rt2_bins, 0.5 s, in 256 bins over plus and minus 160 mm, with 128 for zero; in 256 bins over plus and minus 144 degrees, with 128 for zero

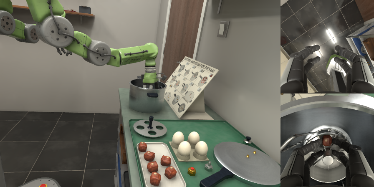R 602 -282 53, 4 -14 -99, -96 -28 0, 25, tips 18 -21 147, 18 20 147, -18 21 147, -18 -19 146. L 465 436 193, 19 7 -98, 33 -94 0, 40, tips 18 28 147, 18 -28 146, -18 -28 146, -18 28 146. Base. Camera -147 -869 409, 70 63 -33, 69 -72 10

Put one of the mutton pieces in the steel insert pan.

0 128 128 165 128 128 128 202 128 128 128 128 128 128 128 128 128 128 128 128 128 128 128 128 128 128 174 128 128 128 128 128 128 128 128 128 128 128 128 128 128 128
